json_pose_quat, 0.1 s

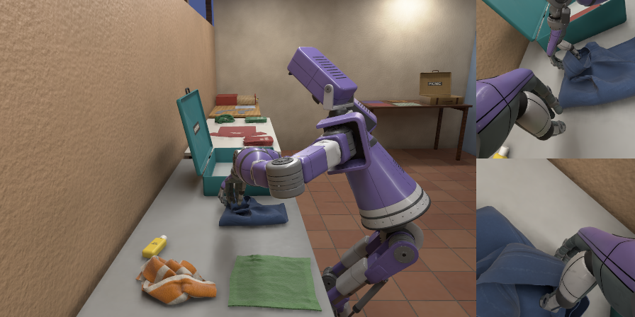R 550 -36 46, -16 -6 -99, 91 39 -17, 57, tips 15 9 125, 21 81 125, 4 82 126, -13 82 122. L 430 191 157, 0 0 -100, -71 71 0, 12, tips 15 -33 124, 21 -60 125, 4 -60 125, -13 -61 122. Base. Camera -33 1322 683, 36 -89 -28, -93 -37 -2
{"right": {"position": [0.550, -0.036, 0.046], "rotation": [0.049, -0.550, -0.831, 0.071], "gripper": 0.057, "thumb": [0.015, 0.009, 0.125], "index": [0.021, 0.081, 0.125], "middle": [0.004, 0.082, 0.126], "ring": [-0.013, 0.082, 0.122]}, "left": {"position": [0.430, 0.191, 0.157], "rotation": [0.001, 0.381, -0.924, -0.001], "gripper": 0.012, "thumb": [0.015, -0.033, 0.124], "index": [0.021, -0.060, 0.125], "middle": [0.004, -0.060, 0.125], "ring": [-0.013, -0.061, 0.122]}, "base": [0.000, 0.000, 0.000]}

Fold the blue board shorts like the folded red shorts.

{"right": {"position": [0.552, -0.035, 0.047], "gripper": 0.049, "thumb": [0.015, 0.013, 0.125], "index": [0.021, 0.076, 0.125], "middle": [0.004, 0.077, 0.126], "ring": [-0.013, 0.078, 0.122]}, "left": {"index": [0.021, -0.061, 0.125], "middle": [0.004, -0.061, 0.125], "ring": [-0.013, -0.062, 0.122]}}
